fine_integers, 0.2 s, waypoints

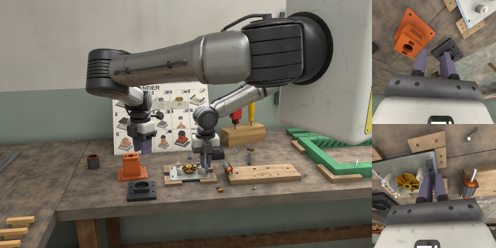R 505 19 46, 0 0 -100, -48 -88 0, 11. L 606 217 119, 0 0 -100, -99 -17 0, 32. Base. Camera -354 673 564, 79 -53 -32, -56 -83 -2
50534,1921,4646,30425,-7742,61,1101,60563,21669,11906,24003,-20241,32,3206,0,0,0

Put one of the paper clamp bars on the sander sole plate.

50524,1923,3906,30422,-7733,75,23,60564,21698,11924,24003,-20242,27,3206,6,-1,2
